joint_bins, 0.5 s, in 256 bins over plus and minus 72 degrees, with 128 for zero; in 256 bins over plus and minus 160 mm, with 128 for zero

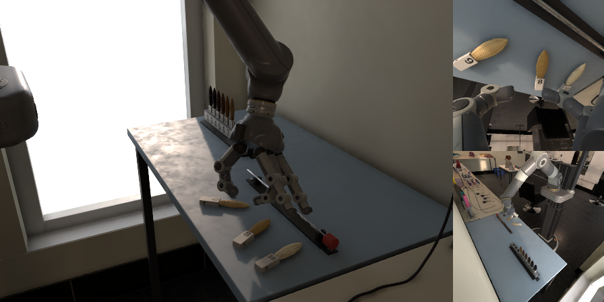R joints -10 55 -25 99 -7 54 42, 515 -143 64, -33 -21 -92, 36 -93 8, 43, tips 0 -35 158, 30 125 157, 0 32 160, -30 125 157. Torso joints 891. Camera 130 -786 500, 43 81 -40, 88 -48 -2

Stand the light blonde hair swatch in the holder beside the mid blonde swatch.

128 141 122 118 120 138 128 73 128 128 128 128 128 128 128 128 128 128 128 128 128
